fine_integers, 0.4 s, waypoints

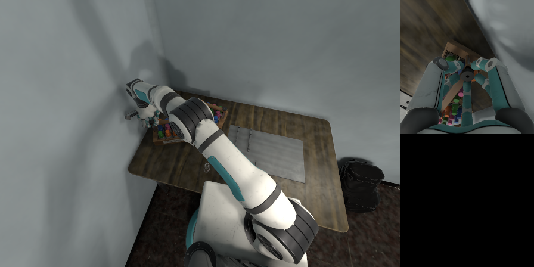R 482 586 160, 0 0 -100, 100 -6 0, 34, tips 0 -26 146, 25 -8 147, 15 20 147, -15 20 146, -24 -8 147. Base. Camera 9 204 923, 51 10 -86, 20 -98 0
48161,58642,15981,-22895,-21491,23,3389,0,-2565,14649,2463,-751,14681,1458,1993,14655,-1469,1960,14644,-2376,-769,14660,0,0,0

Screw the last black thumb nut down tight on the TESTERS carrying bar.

48170,58719,16319,-21729,-22670,39,3617,0,-2632,14649,2448,-799,14684,1537,2125,14668,-1541,2059,14652,-2388,-766,14664,-8,30,1
